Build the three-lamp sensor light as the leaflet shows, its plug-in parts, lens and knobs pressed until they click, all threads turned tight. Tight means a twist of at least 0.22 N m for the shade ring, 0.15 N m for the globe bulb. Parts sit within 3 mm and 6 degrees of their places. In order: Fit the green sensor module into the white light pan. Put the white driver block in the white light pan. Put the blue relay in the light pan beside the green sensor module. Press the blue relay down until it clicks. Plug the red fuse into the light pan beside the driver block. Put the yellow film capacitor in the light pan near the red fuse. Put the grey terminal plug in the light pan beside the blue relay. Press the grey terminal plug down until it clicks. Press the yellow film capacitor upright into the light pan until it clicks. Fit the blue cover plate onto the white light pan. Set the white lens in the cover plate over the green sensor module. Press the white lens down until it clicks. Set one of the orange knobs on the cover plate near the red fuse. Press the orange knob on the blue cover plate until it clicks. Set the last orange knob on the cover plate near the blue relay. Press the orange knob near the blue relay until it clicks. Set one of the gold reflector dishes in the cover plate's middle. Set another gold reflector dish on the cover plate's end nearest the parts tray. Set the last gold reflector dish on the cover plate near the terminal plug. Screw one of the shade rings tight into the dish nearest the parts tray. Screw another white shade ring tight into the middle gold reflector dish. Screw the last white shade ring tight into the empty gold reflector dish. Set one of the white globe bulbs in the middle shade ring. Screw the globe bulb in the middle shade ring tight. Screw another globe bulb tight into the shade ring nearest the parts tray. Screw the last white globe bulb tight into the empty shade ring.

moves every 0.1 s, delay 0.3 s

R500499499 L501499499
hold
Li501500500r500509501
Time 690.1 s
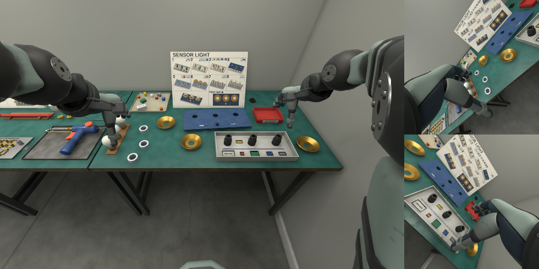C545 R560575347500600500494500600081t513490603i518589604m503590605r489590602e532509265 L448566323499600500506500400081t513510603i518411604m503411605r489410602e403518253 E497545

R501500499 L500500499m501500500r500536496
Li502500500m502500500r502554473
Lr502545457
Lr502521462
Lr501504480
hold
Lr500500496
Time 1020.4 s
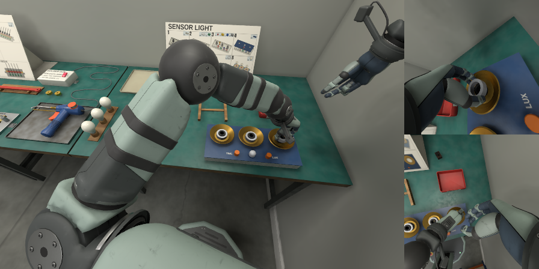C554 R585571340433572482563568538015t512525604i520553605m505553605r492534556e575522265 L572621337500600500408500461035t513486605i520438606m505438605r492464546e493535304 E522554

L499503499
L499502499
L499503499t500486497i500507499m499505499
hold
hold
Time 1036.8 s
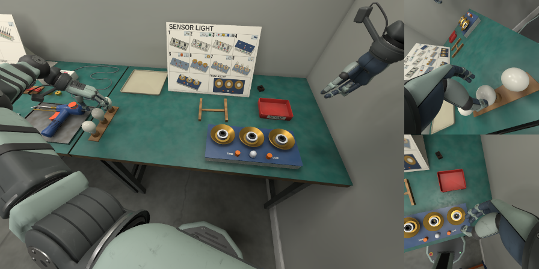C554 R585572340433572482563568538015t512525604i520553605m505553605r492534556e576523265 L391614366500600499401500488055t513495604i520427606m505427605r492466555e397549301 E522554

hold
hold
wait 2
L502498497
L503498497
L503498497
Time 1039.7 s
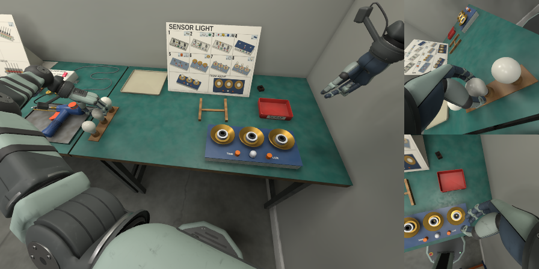C554 R585572340433572482563568538015t512525604i520553605m505553605r492534556e576523265 L390621366501600500401501486039t513487605i520435606m505436606r492466555e396555302 E522554

Lt502485498i500504499m500506499r500500497
L501496498
L501484498t501488498i499506499m500507498
L504472498i499507499r500500498
L518469496500498500500r500500498
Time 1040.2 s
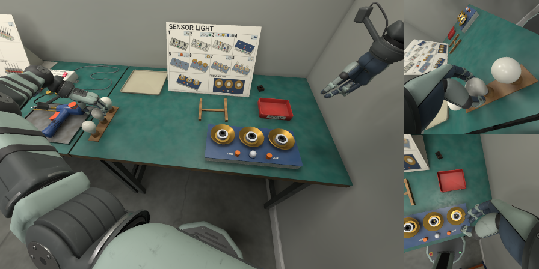C554 R585572340433572482563568538015t512525604i520553605m505553605r492534556e576523265 L390621366501600500401501486038t513486604i520436605m505436605r492466554e396555302 E522554

L535474493500496500500
L547484490500495500500r500500498
L552492489500495500500e515463488
L554496489500495500500e515468489
L554496489500495500500r500499498e519472493
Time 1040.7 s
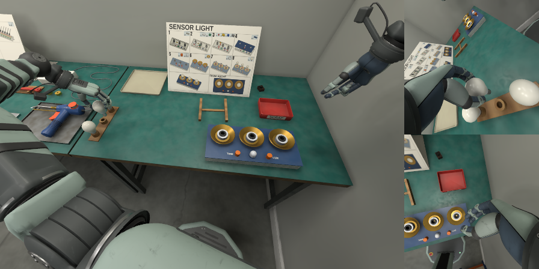C554 R585572340433572482563568538015t512525604i520553605m505553605r492534556e576523265 L400610365501600500402501482037t513486604i520436605m505437605r492466550e398543299 E522554

L554497489500495500500e526474499
L554496489500495500500e532475504
L554496489500495499500e533477505
L554496490500495499500r499499499e529481502
L555496490500496499500e525485499
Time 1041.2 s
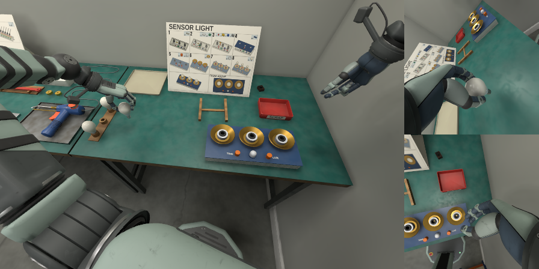C554 R585571340433572482563568538015t512525604i520553605m505553605r492534556e576523265 L427608360500600500404500473037t513486604i520436605m505437605r492465548e408525294 E522554

L554496489500496500500e523487498
L553496489500495500500e524488499
L554496490501495499500
L554496490500495499500
L554496489500495500500
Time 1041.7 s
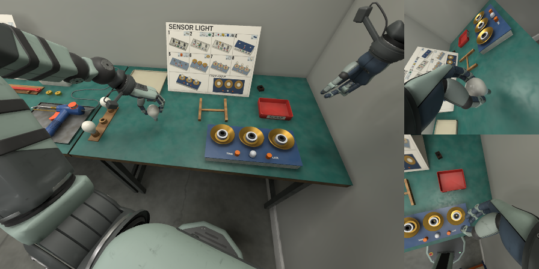C554 R585572340433572482563568538015t512525604i520553605m505553605r492534556e575523265 L456606355500600500406500465037t513486604i520436605m505437605r491464547e423515294 E522554

L553496489500495500500
L553496489500496499500
L553496489500496499500
L554496490500495500500e532497501
L554496490500495500500e533499500
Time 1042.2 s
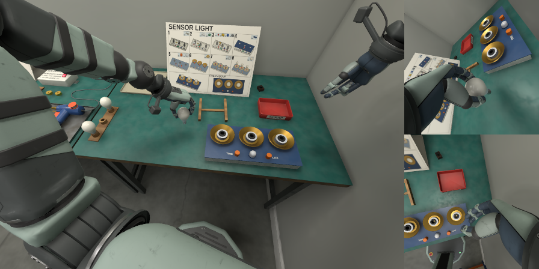C554 R585572340433572482563568538015t512525604i520553605m505553605r492534556e575523265 L484605350500600500410500456037t513486604i520436605m505437605r491464547e438510294 E522554

L554496489501495499500e536500498
L553496489501495499500e538501496
L554496489500495500500
L554496489500495500500
L553496489500495500500
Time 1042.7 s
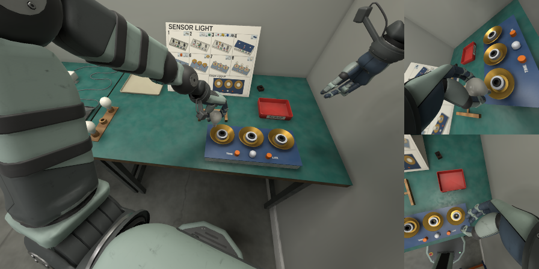C554 R585572340433572482563568538015t512525604i520553605m505553605r492534556e575523265 L512603345500600501414500448037t513486604i520436605m505437605r491464547e455508293 E522554

L549498490500495499500
L543501491500496499500
L528510494500497500500
L512517497500498500500e513512510
L502513499e504508511
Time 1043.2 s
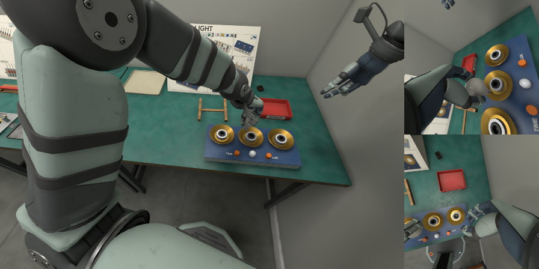C554 R585572340433572482563568538015t512525604i520553605m505553605r492534556e575522265 L539602340500600500420500441037t513486604i520436605m505437605r491464547e475510289 E522554

L499504500
hold
hold
hold
hold
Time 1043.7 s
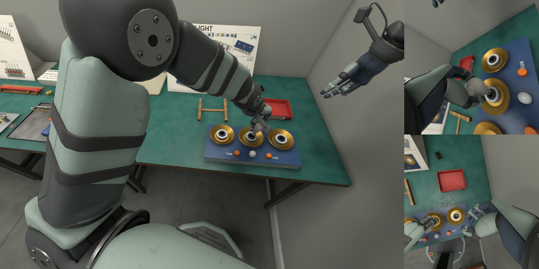C554 R585572340433572482563568538015t512525604i520553605m505553605r492534556e575522265 L545608339500600500421500439037t513486604i520436605m505437605r491464547e481514291 E522554

L498500500
L497500501
hold
L498499500
hold
hold
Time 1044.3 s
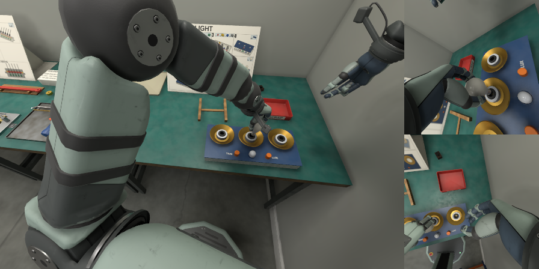C554 R585572340433572482563568538015t512525604i520553605m505553605r492534556e575522265 L545608340500600500421500439037t513486604i520436605m505437605r491464547e481514291 E522554

L498502500
L498504500
L498505500
L499504499
L499504499
L499504499
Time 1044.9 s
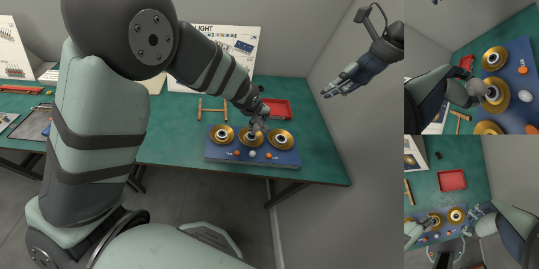C554 R585572340433572482563568538015t512525604i520553605m505553605r492534556e575522265 L544609340500600500421500439037t513486604i520436605m505437605r491464547e481515292 E522554

L499505499
L499504499
L499504499
L499503499
L499502499t500490499i499505500
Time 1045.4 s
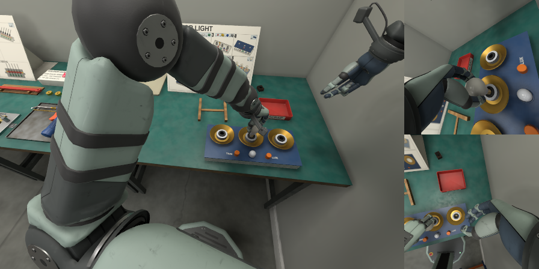C554 R585572340433572482563568538015t512525604i520553605m505553605r492534556e575522265 L544611340500600500421500439037t513486604i520436605m505437605r491464547e482516293 E522554

Lt500491499i499504500m500505499
Lt500490499i499505500m500506499
Lt500488498
Lt500491499i500504499m500505499
Lt500497500i500501500m500502500
Lt500501500i500499500m500499500
hold
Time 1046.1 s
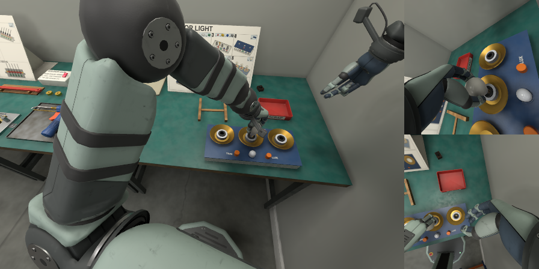C554 R585572340433572482563568538015t512525604i520553605m505553605r492534556e575523266 L544612340500600500421500439037t513486604i520436605m505437605r491464547e482517293 E522554

L499500499t500501500i500499500m500499500
Lt500501500i500499500m500499500
Lt500503500i500497500m500497500
Lt500504500i500496500m500496500
Lt500503500m500496500r500501501
Lr500501504
Lm500498500r500500505
L499499499r501500505
